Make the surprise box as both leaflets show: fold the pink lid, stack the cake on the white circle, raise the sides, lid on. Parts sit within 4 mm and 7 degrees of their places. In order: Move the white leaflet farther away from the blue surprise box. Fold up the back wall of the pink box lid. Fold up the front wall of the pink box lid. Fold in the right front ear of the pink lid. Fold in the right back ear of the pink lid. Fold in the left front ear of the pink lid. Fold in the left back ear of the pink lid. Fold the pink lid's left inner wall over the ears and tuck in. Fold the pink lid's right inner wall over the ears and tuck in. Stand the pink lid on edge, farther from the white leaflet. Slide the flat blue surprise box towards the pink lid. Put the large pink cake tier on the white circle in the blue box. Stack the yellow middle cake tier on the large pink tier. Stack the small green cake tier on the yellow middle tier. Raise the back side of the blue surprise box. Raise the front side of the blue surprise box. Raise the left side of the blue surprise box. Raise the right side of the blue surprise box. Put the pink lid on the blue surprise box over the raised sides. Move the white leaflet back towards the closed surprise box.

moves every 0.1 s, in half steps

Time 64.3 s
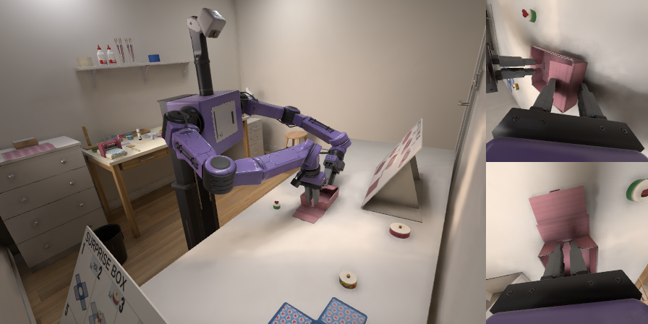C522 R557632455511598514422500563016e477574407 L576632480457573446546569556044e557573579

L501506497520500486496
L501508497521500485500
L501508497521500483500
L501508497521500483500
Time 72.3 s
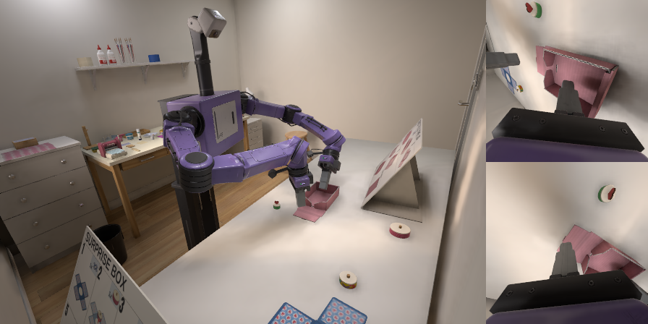C522 R541626439508600504497496600000e464566397 L570629471465577446553563556000e558570576

R487510487498566510500e502494499
R489512487498566510500e503498501
R493516490499564507500
R496520491499564507500
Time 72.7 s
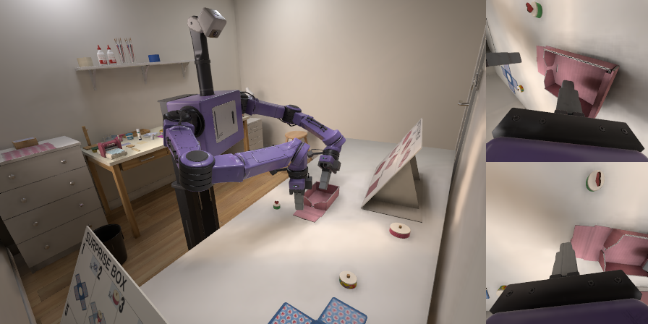C522 R540628437504600501536498593000e464565396 L570629471465576446553564556000e558571576

R498526492499560507500
R503530492499552507500
R507532492500538504500e511514508
R509530496499524503500
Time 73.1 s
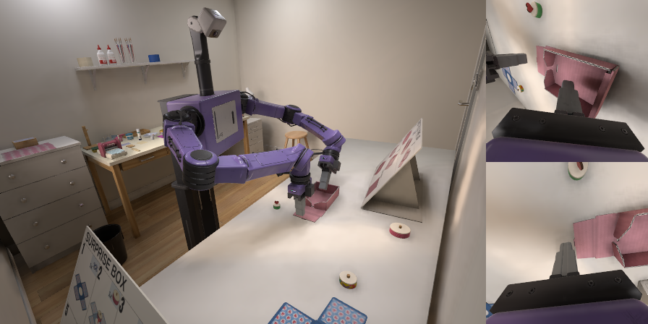C522 R540633435500600500561500579000e466565397 L570629471465576446553564556000e558571576

R507520496
hold
R500502500
hold
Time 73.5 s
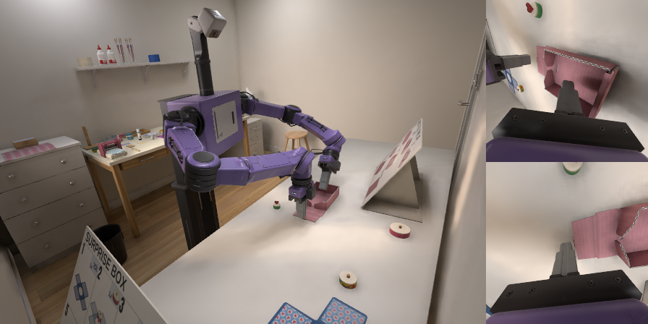C522 R541635435500600500564501577000e467566398 L570629471465576446553564556000e558571576

hold
R500504500 L498530501
R503508501 L499556503
L499562503
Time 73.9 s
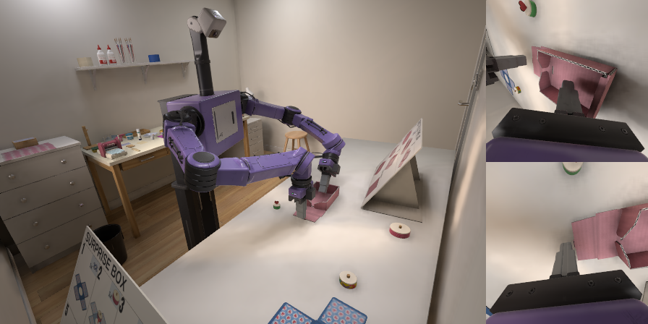C522 R541636435500600500564501577000e467566398 L570634471464576446553564556000e557572576

L501546502
L501530502
R498500501 L501522502
L501518502
